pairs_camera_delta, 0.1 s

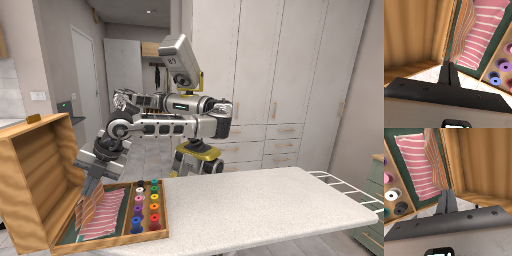R -314 132 607, -45 89 -4, -84 -44 -32, 2. L -283 169 473, -50 84 19, 84 43 32, 2. Base. Camera 1310, 2 -96 -26

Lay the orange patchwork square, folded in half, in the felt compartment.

R: position x=-12 y=+6 z=-1 rotation rx=-0.5 ry=-0.5 rz=+2.0 grip=-2 | L: position x=-12 y=+7 z=-1 rotation rx=-0.7 ry=-0.6 rz=+2.1 grip=-2 | base forward=+0 left=+0 turn_left=+0.0
